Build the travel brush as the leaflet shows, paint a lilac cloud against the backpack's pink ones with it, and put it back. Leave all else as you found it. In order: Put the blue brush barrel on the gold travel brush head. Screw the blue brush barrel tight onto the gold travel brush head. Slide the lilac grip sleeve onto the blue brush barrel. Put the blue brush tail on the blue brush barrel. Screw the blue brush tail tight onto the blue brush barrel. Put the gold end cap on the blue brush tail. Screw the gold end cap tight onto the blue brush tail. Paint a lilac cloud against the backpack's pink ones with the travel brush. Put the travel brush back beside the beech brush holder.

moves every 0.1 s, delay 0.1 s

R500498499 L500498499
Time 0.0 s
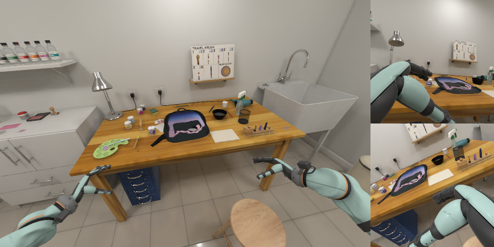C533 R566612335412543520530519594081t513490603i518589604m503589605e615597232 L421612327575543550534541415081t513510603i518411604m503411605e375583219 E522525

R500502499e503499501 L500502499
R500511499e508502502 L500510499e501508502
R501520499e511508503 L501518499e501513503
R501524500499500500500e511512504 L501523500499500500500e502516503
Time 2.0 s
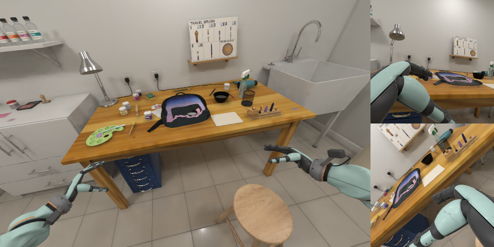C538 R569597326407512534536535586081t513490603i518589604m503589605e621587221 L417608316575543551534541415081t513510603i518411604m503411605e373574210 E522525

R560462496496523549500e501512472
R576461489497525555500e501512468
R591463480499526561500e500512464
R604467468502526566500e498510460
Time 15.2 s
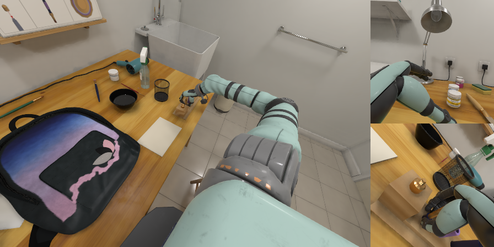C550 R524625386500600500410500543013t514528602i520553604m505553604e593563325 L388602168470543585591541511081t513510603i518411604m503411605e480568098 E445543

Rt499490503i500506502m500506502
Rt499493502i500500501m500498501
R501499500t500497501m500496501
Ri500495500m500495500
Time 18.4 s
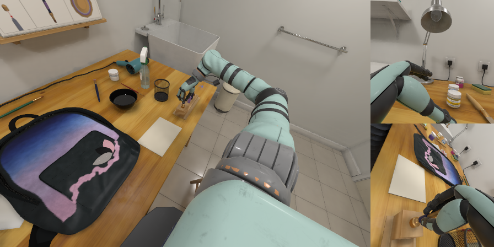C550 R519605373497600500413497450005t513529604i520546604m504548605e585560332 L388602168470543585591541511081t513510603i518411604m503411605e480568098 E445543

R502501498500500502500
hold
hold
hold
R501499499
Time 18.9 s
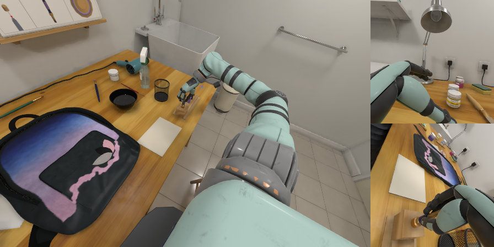C550 R520606373495600500414495450005t513529604i520546604m504548605e586562331 L388602168470543585591541511081t513510603i518411604m503411605e480568098 E445543

R501501499
R500502500
R500502500500504500500
R500501499500521500500
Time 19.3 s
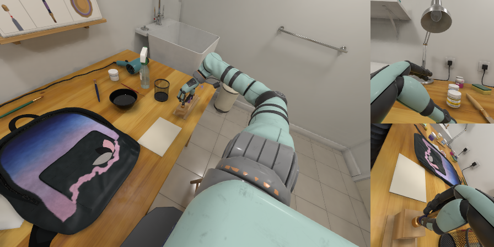C550 R519607373495600500414495450005t513529604i520546604m504548605e585562331 L388602168470543585591541511081t513510603i518411604m503411605e480568098 E445543

R500500497500540500500
R500500498500549500500
R500500499500550501500
R500500499501549500500
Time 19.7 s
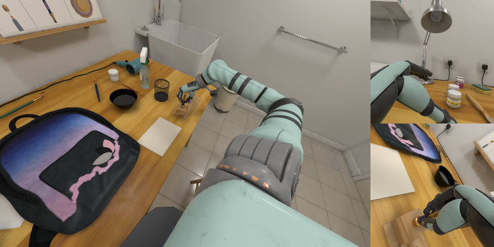C550 R519608373497600503400496508005t512529604i519546604m504548605e594562323 L388602168470543585591541511081t513510603i518411604m503411605e479568098 E445543

R500501499501548500500t501511496m500491495
R498501498500547501500e502486499
R498500498500548501500
R499500500501549501500
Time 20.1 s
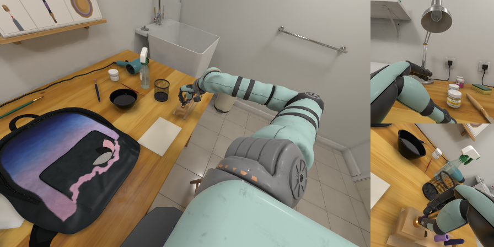C550 R519608373500600504431497573005t512529603i519545604m504548604e599552320 L388602168470543585591541512081t513510603i518411604m503411605e480568098 E445543

R498500501501550501500
R498500501500551500500
R498500500500549499500
R500499501502533499500
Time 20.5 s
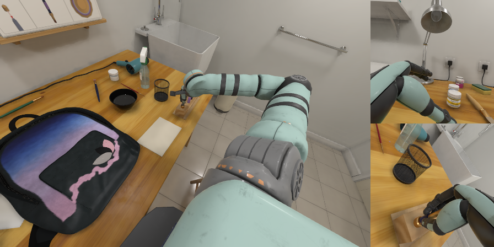C550 R518608373502600503500497600005t511529603i519545604m504549604e589546329 L388602168470543585591541511081t513510603i518411604m503411605e479568098 E445543

R502499501502514499500
hold
hold
hold
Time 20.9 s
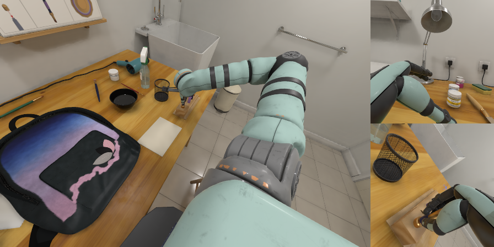C550 R518608373504600505521495598005t511529603i519545604m505549604e579534334 L388602168470543585591541511081t513510603i518411604m503411605e480568098 E445543

Rt503512496m500490496
Rt502508498i499498499m500494498
R501499500t500502500i500499500m500499500
R501498500t499499500i500501500m500501500
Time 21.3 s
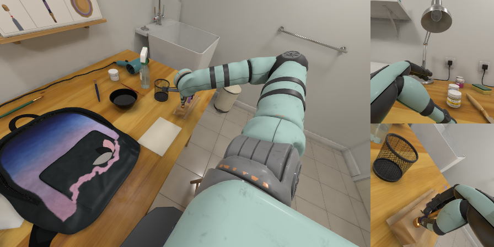C550 R518608373504600505521495598006t512529604i519545604m505549604e579534334 L388602168470543585591541511081t513510603i518411604m503411605e480568098 E445543

Rt500499500i500501500m500502500
R501498499499493501500t500498500i500502500m500502500
R500498498498474501500t500498500i500503500m500502500e537543483
R502499499498457501500m500502500
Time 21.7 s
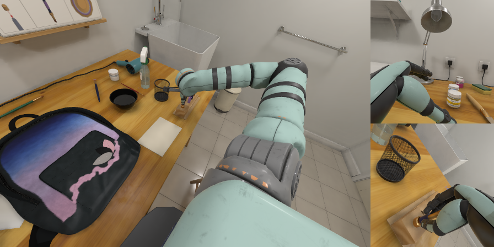C550 R518607373503600503511497599010t511526604i519547604m505551605e582538333 L388602168470543585591541511081t513510603i518411604m503411605e480568098 E445543

R504499500498451501500
R504499500498449501500i500503500
R502499501498449501500t501499500i500504501m500501500
R500498501499449501500
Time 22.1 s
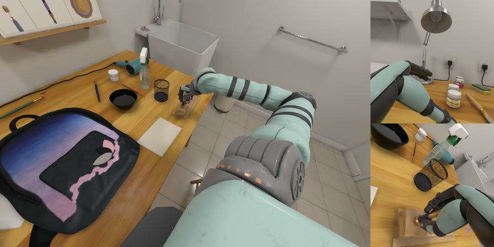C550 R518608373501600500440501580014t511525604i519550604m505553605e597554322 L388602168470543585591541511081t513510603i518411604m503411605e479569098 E445543

R500498501500449501500
R501498501500449501500i500502500m500501500
R501498501499449501500m501501500e481518516
R500498500499449501500t501499500
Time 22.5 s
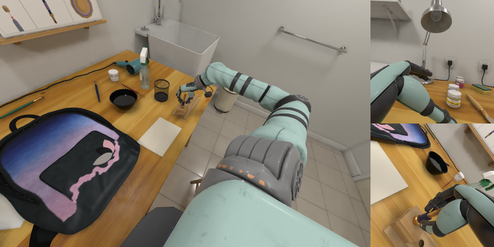C550 R519608373501600500401501516016t512525604i519553605m505554605e596557322 L388602168470543585591541511081t513510603i518411604m503411605e479569098 E445543

R499498499500449501500t501499501m501501501
R499497499500449500500
R500497499500449499500i501501500
R501496500500455500500
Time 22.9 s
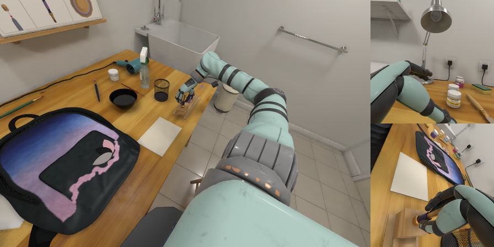C550 R519608373500600500419500442019t513524605i519554605m506555606e584561332 L388602168470543585591541511081t513510603i518411604m503411605e480568098 E445543

R501496500500475500500
R501497500500493499500
hold
hold
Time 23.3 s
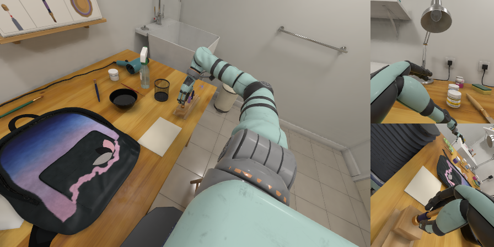C550 R519607373500600500441500419019t513524605i520555605m506555606e575560337 L388602168470543585591541511081t513510603i518411604m503411605e480568098 E445543

R500499499t500505500i500497501m500495500
Rt500506500i500496501m500494500
R500499498t500506500i500495500m500494500
Ri499495499m500497499
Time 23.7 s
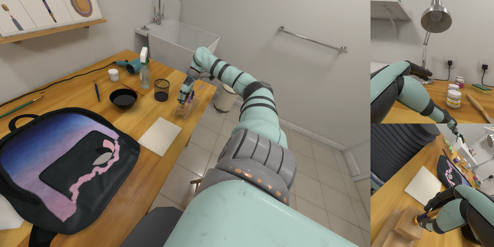C550 R519608373500600500441500419013t513527605i521553606m506552606e575560338 L388602168470543585591541511081t513510603i518411604m503411605e480568098 E445543

Rt500508497i499495498m499496498
Rt501516494i498493497m499493496
Rt502518492i499492497m499492496
Rt502515495i499493498m500493497
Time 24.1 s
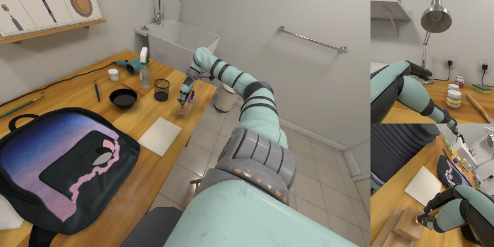C550 R519608373500600500441500419006t513530604i520550605m505549605e575560337 L388602168470543585591541511081t513510603i518411604m503411605e480568098 E445543

Rt502515495i499492498
R501500499
R501501499500506500500t501514494
R501501499500525500500i498493497
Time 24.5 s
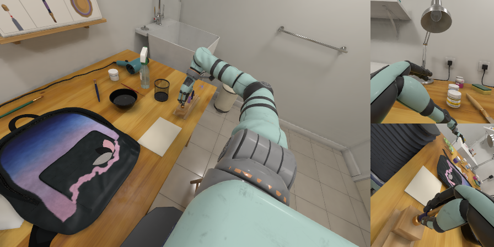C550 R519608373500600500440500420006t513531604i521549605m506549605e575560337 L388602168470543585591541511081t513510603i518411604m503411605e480568098 E445543

R501501499500543500500
R501501499500550500500t503517493i498493497m499492496e536502475
R501501500500551500500t504520492i498491497m499490496
R501501500501551500500t504522490m499490495
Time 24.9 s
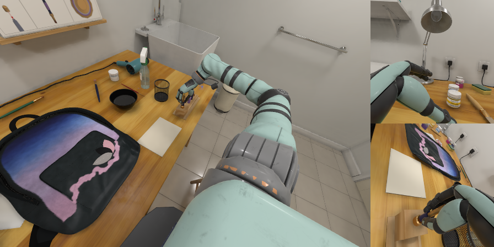C550 R519609373501600500404501471006t512530604i520549605m505548605e586560331 L388603168470543585591541511081t513510603i518411604m503411605e479569098 E445543

R501501500501551500500i498490496
R501501500501551501500t504522491
R500501499501551501500t504521491e512477490
R500502498500549501500
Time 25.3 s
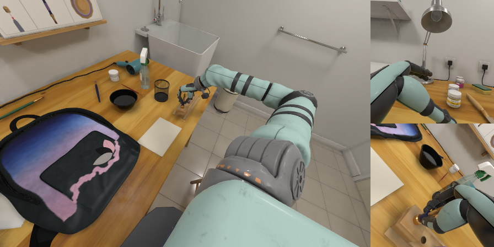C550 R519609374501600500408501538005t512531604i520549605m505548605e597553322 L388603168470543585591541512081t513510603i518411604m503411605e479569098 E445543

R500502499500549501500
R500501500500550500500
R499501500501551500500
R499501500501551500500
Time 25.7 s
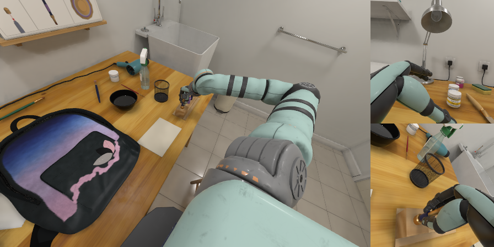C550 R518609373500600499459501591005t512531604i520548605m505549605e595548324 L388603168470543585591541512081t513510603i518411604m503411605e479569099 E445543

R500501500500546500500
R501501501500527500500
R501501501501509499500
hold
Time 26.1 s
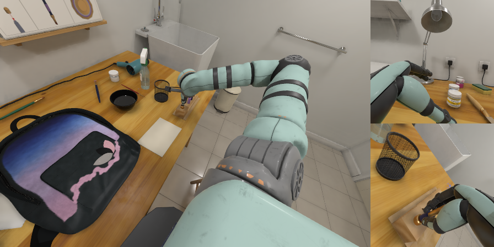C550 R519609374500600500520500598005t512531604i520548605m505548605e581536333 L388603168470543585591541512081t513510603i518411604m503411605e480569099 E445543

hold
R501500500t503515495i498494498m500493497
Rt501504498i499498499m500498499
R501499500t500499500i500501500m500501500
R501498500500497500500t500499500i500501500
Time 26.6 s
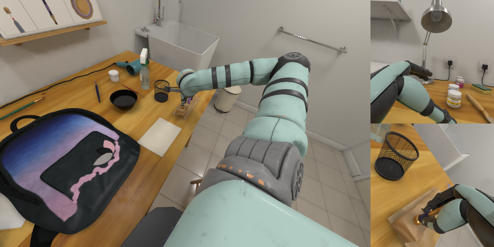C550 R518609373500600500520499598006t512530604i520549605m505549605e580534334 L388603168470543585591541512081t513510603i518411604m503411605e479569098 E445543

R501498500499479501500t500499500i500502500m500502500e527526487
R501499499499460501500t500498500i500502500m500503500
R503498500500451500500t500496500i500504500m500505500
R502498500501449500500
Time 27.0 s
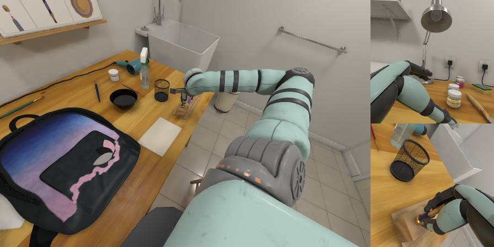C550 R519608373500600499489501599010t511528604i520551605m505551605e591544328 L388602168470543585591541511081t513510603i518411604m503411605e480568098 E445543

R500499499501449501500i500502500
R500498500500449501500t501498500
R501497501500449501500i500501500
R500497501500449501500
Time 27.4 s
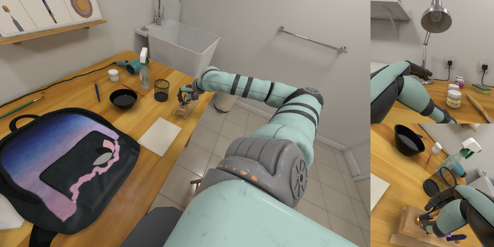C550 R519609373501600499422501563017t512525604i520554605m505555605e598550321 L388602168470543585591541511081t513510603i518411604m503411605e479569098 E445543

R500497500500449501500t501499501
R500497500499449501500m500500501
R499498500499449501500
R499497499500449501500
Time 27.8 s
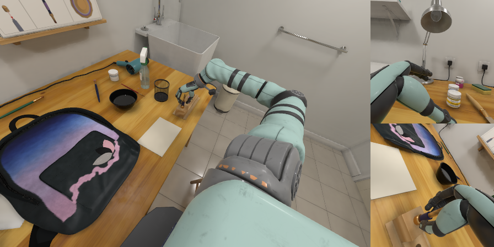C550 R519608373501600500400501500019t512524604i520555605m505555605e592557326 L388602168470543585591541511081t513510603i518411604m503411605e479569098 E445543

R500497499500449500500
R500497500500452500500
R500496500500470500500
hold
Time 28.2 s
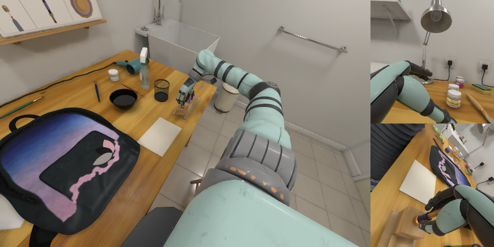C550 R519608373499600500434500424019t513523605i520555605m505555606e577558337 L388602168470543585591541511081t513510603i518411604m503411605e480569098 E445543

hold
hold
Rt500504500i500498501m500496500
Rt500506500i500496501m500494500
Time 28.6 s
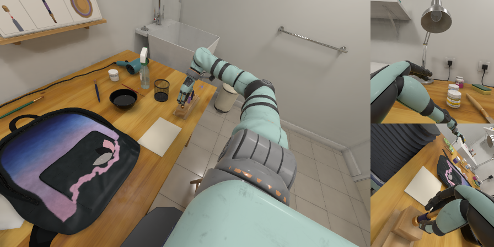C550 R519608373500600500441500419019t513523605i520555605m505555606e575558338 L388602168470543585591541511081t513510603i518411604m503411605e480568098 E445543

R501499499i500495500
R501499499t500505500i500493500m500495500
Rt500507498i499495499m500496498
Rt501514494i498494497m500493496
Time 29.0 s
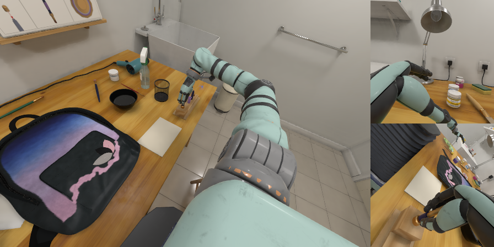C550 R519608373500600500441500419009t513528605i520550606m505550606e575558338 L388602168470543585591541511081t513510603i518411604m503411605e480568098 E445543

Rt501515494i498494497
Rt501514495
R501499499t501516495i499491498m500492497
R501500499t502518494i499490497
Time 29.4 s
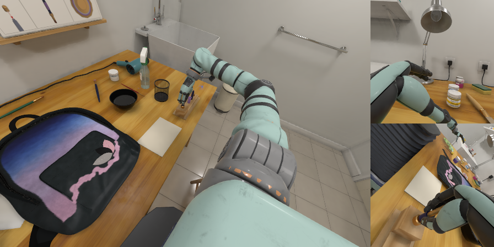C550 R519608373500600500441500419006t513530604i520550605m505548605e575558338 L388602168470543585591541511081t513510603i518411604m503411605e480568098 E445543

R500501499500503500500t502518493m499491496
R501502499500521500500
R501502499500541500500e531498482
R501501499500549500500t502516494i497492497m500493497
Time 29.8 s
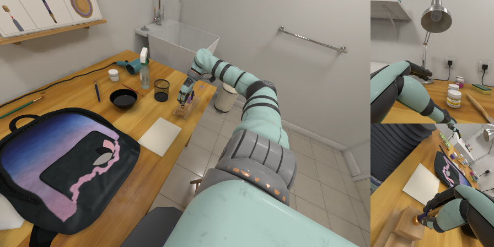C550 R519609373500600500430500428005t513531604i521549605m505547605e578558336 L388603168470543585591541511081t513510603i518411604m503411605e480568098 E445543

R501501499500551500500t502515495m500494498
R501502500500551500500t502514495i498493497m500495498
R501502500500551500500t502513495
R501502500501550500500e518479484
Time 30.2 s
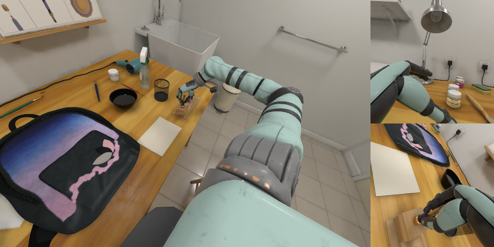C550 R519608373501600500400501496005t512530604i520549605m505547605e592554326 L388602168470543585591541511081t513510603i518411604m503411605e479568098 E445543

R500502499501549500500i498494498
R500502498500547501500t503515495i498493498e505484495
R499502498500546501500t504518493i498492497m500493497e500502500
R499502500501548501500i498491496
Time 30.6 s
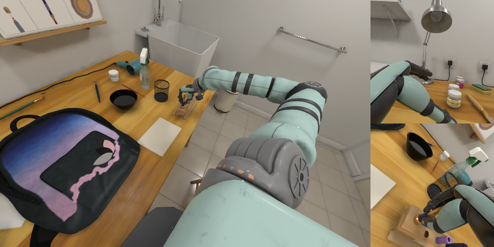C550 R519609373501600499424501565005t512530604i520549605m505548605e597546323 L388603168470543585591541512081t513510603i518411604m503411605e479569098 E445543

R500502501501550501500
R499502500501551500500i498491497
R499501500500550500500t504518493i498490497m500492496
R500501501501535500500t504519493
